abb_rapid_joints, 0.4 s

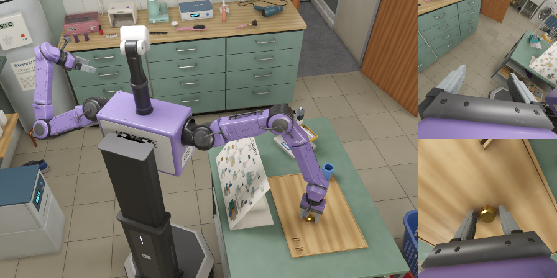R joints 150 59 -70 90 35 -34 -93, 114 -694 22, 0 0 -100, 2 100 0, 52. L joints 146 126 87 121 74 124 -63, 316 452 419, 61 -50 -62, -57 -82 10, 94. Torso joints 832. Base. Camera -881 -658 1419, 65 28 -70, 36 -93 -3
T_ROB_R: MoveAbsJ [149.9,59.2,-69.6,90.4,34.5,-33.7,-92.6], vmax, fine, tool0;
T_ROB_R: g_MoveTo 52.0;
T_ROB_L: MoveAbsJ [145.8,126.3,86.6,121.3,74.4,123.7,-62.7], vmax, fine, tool0;
T_ROB_L: g_MoveTo 94.0;
Set_torso [832.3];
Set_base [0.0,0.0,0.0];

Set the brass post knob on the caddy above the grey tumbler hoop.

T_ROB_R: MoveAbsJ [150.4,57.9,-70.2,91.3,34.8,-34.2,-92.6], vmax, fine, tool0;
T_ROB_R: g_MoveTo 0.6;
T_ROB_L: MoveAbsJ [145.7,126.4,86.6,121.3,74.4,123.7,-62.8], vmax, fine, tool0;
Set_base [0.1,0.0,0.0];
